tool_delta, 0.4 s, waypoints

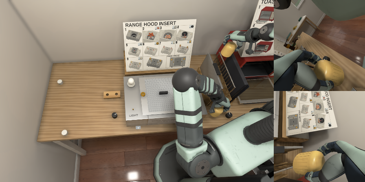R 505 632 624, 17 97 14, -65 0 76, 49, tips 12 8 105, 21 70 105, 5 70 105, -8 36 46. L 465 840 354, 1 100 0, -100 1 7, 50, tips 13 -8 104, 20 -70 105, 5 -71 105, -9 -35 49. Base. Camera 975, 1 87 49, 100 -1 0

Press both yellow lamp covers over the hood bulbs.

R500500499500500500486t501515499i499492499m501492498r500500500 L475581429503500470485t501484498i499507500m500508499r500500499 B500499500
